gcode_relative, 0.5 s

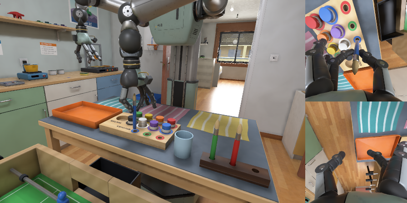R 479 -339 270, 1 1 -100, -15 99 1, 56, tips 0 -38 145, 23 99 132, 0 36 147, -23 99 132. L 596 155 121, -5 2 -100, 96 -26 -5, 8, tips 0 15 144, 23 -77 145, 0 -11 146, -23 -78 145. Base. Camera 1013 542 318, -77 -56 -29, -59 80 2

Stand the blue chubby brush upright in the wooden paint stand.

T1 G91 G1 X0.0 Y-0.3 Z-0.1 A0.0 B0.0 C0.0 S56.3
T2 G91 G1 X0.4 Y1.0 Z-2.6 A0.0 B0.0 C0.0 S0.0
